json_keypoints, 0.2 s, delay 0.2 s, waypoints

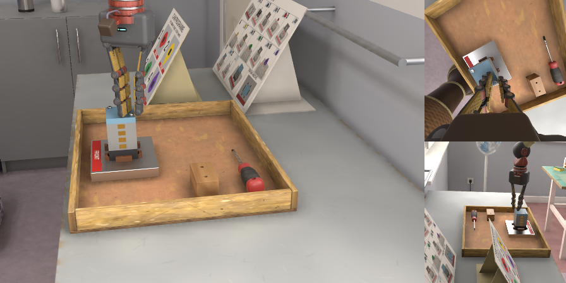R 515 172 138, -1 0 -100, 96 -29 -1, 15. Base. Camera 616 -842 494, 5 92 -40, 100 -5 0
{"arm": {"points": [516.4, 172.3, 257.7, 498.5, 177.4, 137.8, 532.5, 167.2, 137.6]}, "base": [0.0, 0.0, 0.000]}

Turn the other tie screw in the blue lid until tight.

{"arm": {"points": [512.5, 172.7, 257.5, 494.8, 168.1, 137.6, 529.1, 177.3, 137.4]}, "base": [0.4, 0.6, 0.000]}
